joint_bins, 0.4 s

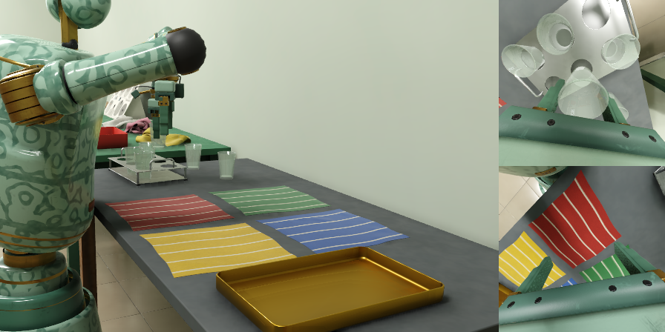R joints 121 2 -83 108 -107 111 -109, 342 62 218, 0 0 -100, 0 100 0, 110. L joints 97 115 -78 130 133 -114 38, 283 491 139, -1 0 -100, 25 97 0, 61. Torso joints 216. Base. Camera 467 -1333 400, 7 98 -20, 100 -6 3

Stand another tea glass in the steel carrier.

128 128 128 128 128 128 128 255 128 129 112 130 109 146 119 135 128 128 128 128
